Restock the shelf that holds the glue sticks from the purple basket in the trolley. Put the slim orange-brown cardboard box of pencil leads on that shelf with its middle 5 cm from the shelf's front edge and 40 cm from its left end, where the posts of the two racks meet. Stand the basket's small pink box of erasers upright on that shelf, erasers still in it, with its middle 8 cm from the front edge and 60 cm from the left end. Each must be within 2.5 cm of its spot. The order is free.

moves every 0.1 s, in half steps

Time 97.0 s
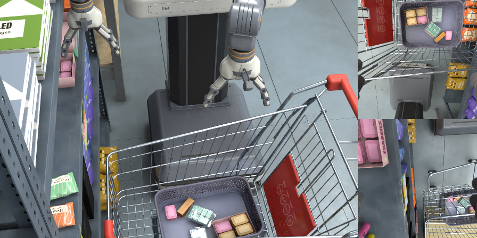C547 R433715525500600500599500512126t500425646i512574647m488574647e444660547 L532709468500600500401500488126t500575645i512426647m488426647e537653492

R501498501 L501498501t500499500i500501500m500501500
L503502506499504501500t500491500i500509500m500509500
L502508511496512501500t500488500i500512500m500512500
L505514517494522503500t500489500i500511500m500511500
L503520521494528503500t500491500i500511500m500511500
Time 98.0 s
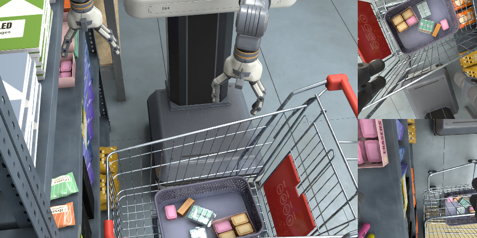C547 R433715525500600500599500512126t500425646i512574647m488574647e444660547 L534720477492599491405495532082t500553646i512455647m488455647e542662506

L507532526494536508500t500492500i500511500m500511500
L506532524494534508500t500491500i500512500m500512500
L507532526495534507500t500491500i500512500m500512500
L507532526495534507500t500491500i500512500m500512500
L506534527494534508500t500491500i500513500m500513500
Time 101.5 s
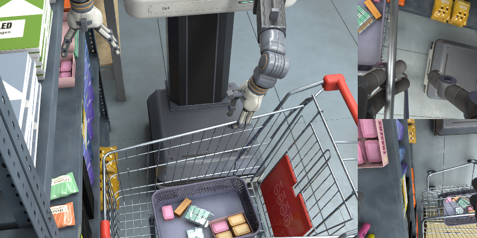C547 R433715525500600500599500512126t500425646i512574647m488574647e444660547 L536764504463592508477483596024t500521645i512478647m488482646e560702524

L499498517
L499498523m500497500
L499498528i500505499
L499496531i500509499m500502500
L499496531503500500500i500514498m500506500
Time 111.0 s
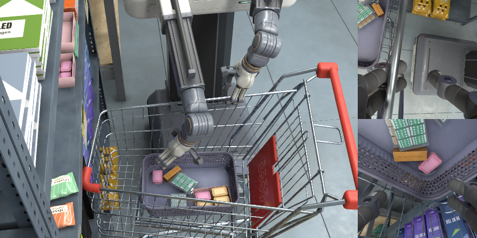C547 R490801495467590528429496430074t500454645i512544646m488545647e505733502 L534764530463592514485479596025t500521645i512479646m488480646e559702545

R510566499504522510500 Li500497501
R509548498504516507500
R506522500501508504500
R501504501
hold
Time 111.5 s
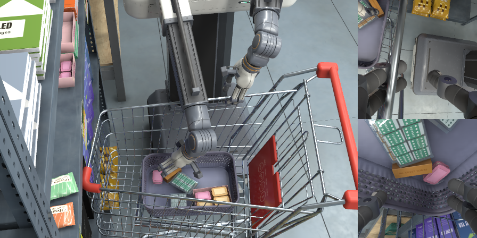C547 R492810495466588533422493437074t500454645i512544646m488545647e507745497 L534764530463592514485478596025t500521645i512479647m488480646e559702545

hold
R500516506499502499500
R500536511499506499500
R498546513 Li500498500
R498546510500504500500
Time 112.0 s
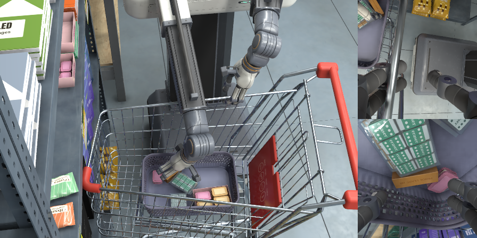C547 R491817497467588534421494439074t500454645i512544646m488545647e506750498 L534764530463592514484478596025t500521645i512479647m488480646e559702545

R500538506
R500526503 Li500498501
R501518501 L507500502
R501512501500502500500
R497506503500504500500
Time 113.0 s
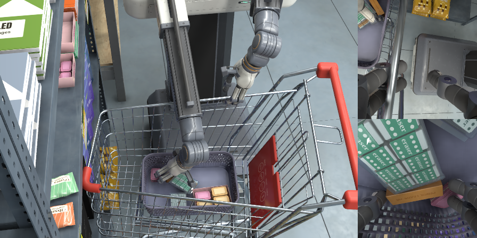C547 R489825498470588536417494445074t500454645i512545647m488545647e503757498 L534764530463592514485479596025t500521645i512480647m488480646e559702545

R501498501
R501498501
Rt500505500i500496499m500496500
R503498503i500490499m500490500
R505500506t500505500i500490500m500495500
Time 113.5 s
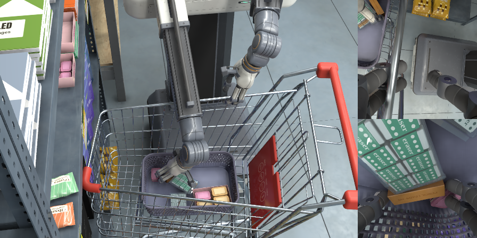C547 R490825499470588536417494445065t500458645i512540646m488540647e503757498 L534764530463592514485479596025t500521645i512480647m488480646e559702545

Rt500505500i500495500m500495500
R503500503t500501500i500499500m500499500
Rt500503500i500497500m500496500
R501498501t500506499i500494499m500493499 Li500498500
R501490501t500509499i500492499m500492499
R501480501
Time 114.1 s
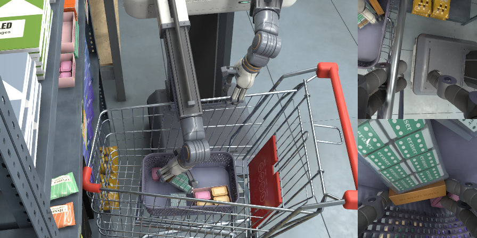C547 R490825499470588536417494445060t500461645i512539646m488537646e504757498 L534764530463592514485479596025t500521645i512480647m488480646e559702545

R500464500t500509499i500490499m500495500
R501450499i500489499m500496500
R506438497t500509499i500488499
R507432496m500498500
R509434495
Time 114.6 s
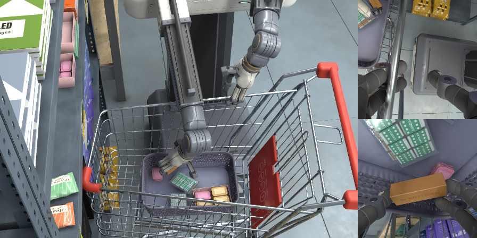C547 R491811498470588536417494445055t500462645i512540647m488530646e504745499 L534764530463592514485479596025t500521645i512480646m488480646e559702545

R509444495
R506466497t500507499i500490499
Rm500501500
Rt500506499
hold
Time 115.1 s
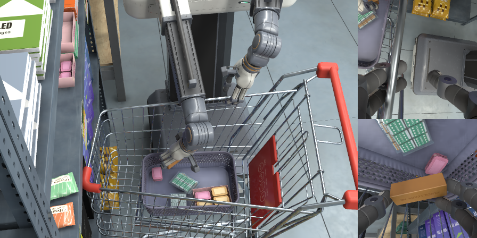C547 R492804497470588536417494445055t500462645i512540647m488530646e505739498 L534764530463592514485479596025t500521645i512480646m488480646e559702545

R497496500
R482482489500494500500i500489499
R463466477500488500500
R446450468500484500500t500507499i500488499m500499500
R438440462500480500500
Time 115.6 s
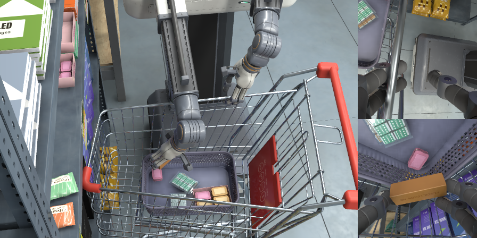C547 R485798493468588534421494439055t500462645i512539647m488530646e500733495 L534764530463592514485479596025t500521645i512480646m488480646e559702545

R431434458499476501500t500508499
R430428456499474501500
R428426455500474500500t500507499i500490499
R430424456501474501500
R432422456500472503500
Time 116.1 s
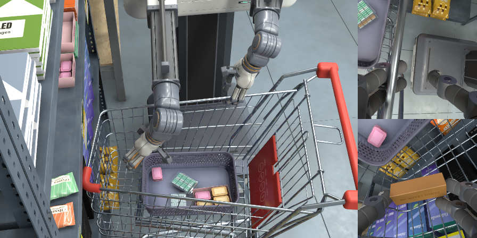C547 R463777479460588524439494421055t500462645i512539647m488529646e487718490 L534764530463592514485478596025t500521645i512480646m488480646e559702545

R437418458499472501500m500501500
R438416459500472500500t500506500
R441412459501470501500
R443410462499468501500i500489499
R443410462499466501500t500508499 Li500497501
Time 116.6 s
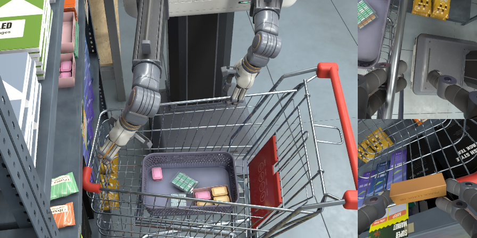C547 R448756469455588514461494408056t500462646i512539647m488530646e476699486 L534764530463592514484478596025t500521645i512480646m488480646e559702545

R439414461499466501500
R434424461500466503500m500499500
R422446466500466503500 Li500498501
R413472474499470501500
R417498487500480500500
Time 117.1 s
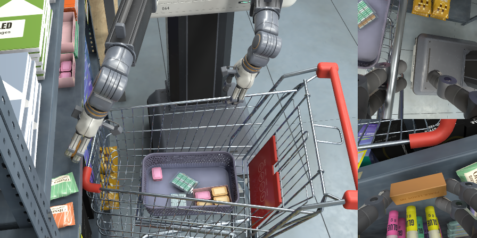C547 R426740458453588498492494400055t500462646i512539647m488530646e460685485 L534764530463592514484479596025t500521645i512479647m488480646e559702545

R432516497 Li500498500
R456524503499498501500t500506499i500491499m500501500
R477526502
R491520502 Li500498500
R499512501i500489499
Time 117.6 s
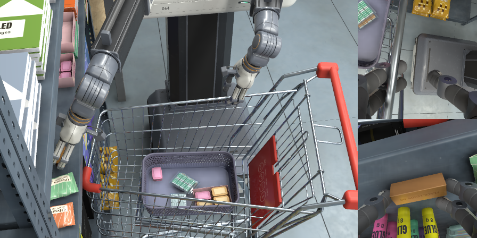C547 R417747458453588497494494400056t500462645i512539647m488530646e451691485 L534764530463592514484479596025t500521645i512480647m488480646e559702545

R501504501
Rt500508499m500499500
Ri500488499
hold
Rt500506499i500491499
R503502503t500502500i500497500
R503500503t500499500i500501500m500501500
Rt500498500i500502500m500503500
R507496502t500496500i500503500m500504500
R517486501t500495500i500504500m500505500
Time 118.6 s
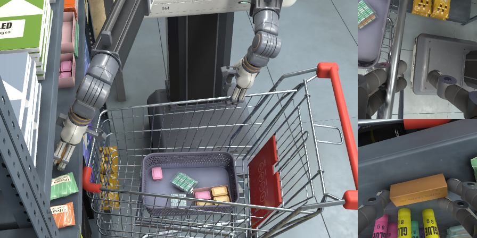C547 R418747458453588497494494400061t500459645i512542647m488532646e451691485 L534764530463592514484479596025t500521645i512479647m488480646e559702545

R530472500t500488500i500512500m500518500
R551462499t500487500i500512500m500520501
R569460498t500490500i500508500
R583476502501500499500
R595502508502500496500 Li500499500
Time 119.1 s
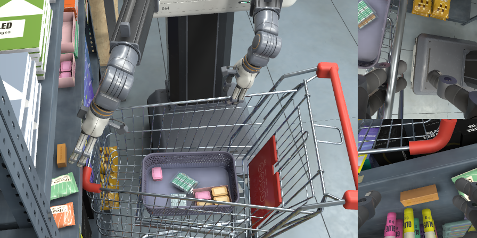C547 R432740458453588497494494400089t500446645i512553647m488552647e463685485 L534764530463592514484479596025t500521645i512479647m488480646e559702545

R596530512499496490500
R589548516501494483500
R583556519501494477500
R583558519501492475500
R581560520501492475500
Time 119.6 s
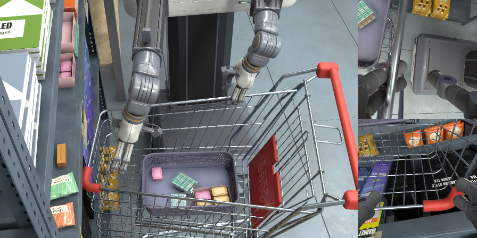C547 R458755462470595496499495400090t500446645i512553647m488553647e476693490 L534764530463592514484479596025t500521645i512480646m488480646e559702545

R581560520502492473500
R580560519501492472500 Li500498501
R580560519501492472500
R580562519502492473500
R580562519504492472500
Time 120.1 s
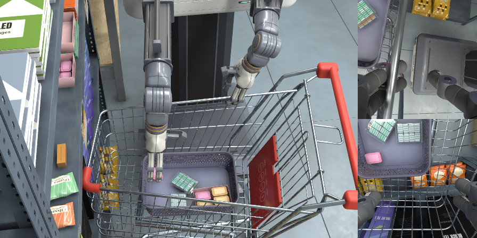C547 R480772467494600497506497400090t500446645i512553647m488553647e482705494 L534764530463592514484479596025t500521645i512479647m488480646e559702545

R581562517504492472500
R581562517504492472500
R579562517505492473500
R579562517504492475500
R579562517504492475500 Li500499500
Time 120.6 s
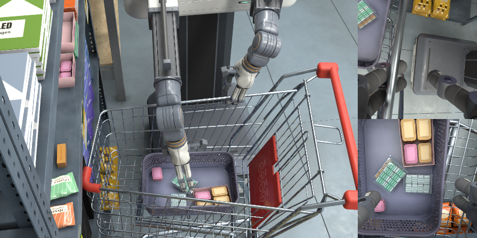C547 R503790472519598501513499401090t500446645i512553647m488553647e488720495 L534764530463592514484479596025t500521645i512479647m488480646e559702545

R579562517505494473500
R577560516505494473500
R572556516504494478500
R558546512504494480500 Li500498500
R544534509503496486500
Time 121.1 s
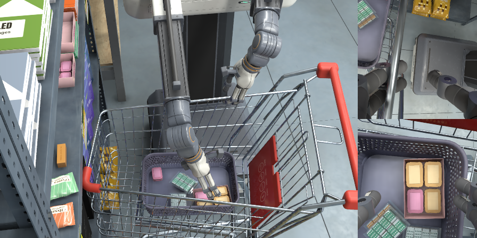C547 R520804475537593507518500402090t500446645i512553647m488553647e494737494 L534764530463592514484479596025t500521645i512480647m488480646e559702545

R524518505502498493500
R508504503500500497500
Li500498500
hold
R503500503
R509516513500502500500
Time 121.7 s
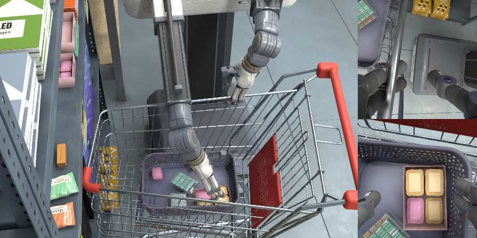C547 R523807476540591508518500402090t500446645i512553647m488553647e495740494 L534764530463592514484479596025t500521645i512480646m488480646e559702545

R516532523501506501500
R517542525501506501500
R513546520500504500500
R509538513500502500500
R504524507
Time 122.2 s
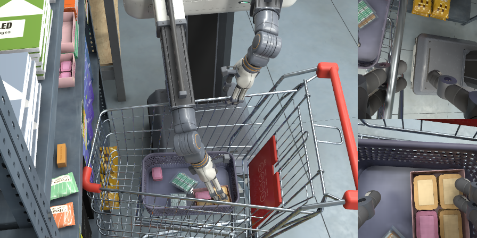C547 R527818481540591507515501401090t500446645i512553647m488553647e498749498 L534764530463592514484479596025t500521645i512480646m488480646e559702545

R503512503
R503512506503500500500
R502512514 Li500499501
R502510523
R503510530
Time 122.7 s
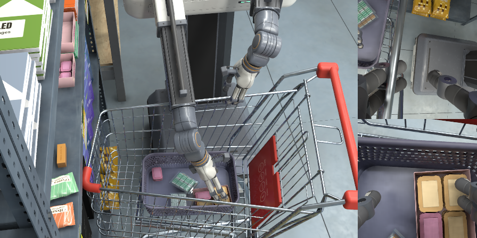C547 R527818483540591505514499401093t500446645i512553647m488559645e498750501 L534764530463592514484479596025t500521645i512479647m488480646e559702545

R504508531m500493502
R504508531m500487503 Li500499500
R502506528m500484503
R501496516m500481503
R499488499506500500500m500478503
